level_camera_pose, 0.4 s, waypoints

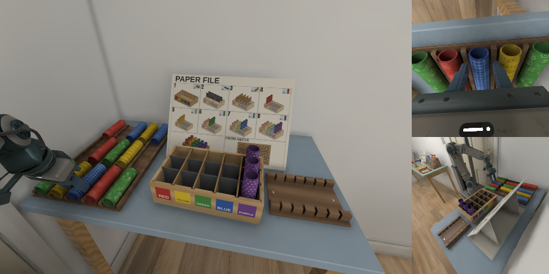R -365 389 364, 7 93 35, -98 0 19, 44. Camera 427, 0 54 84, 100 1 0
R409597341507593535402500519044

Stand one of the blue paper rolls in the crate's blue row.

R409600342507593535402500519044
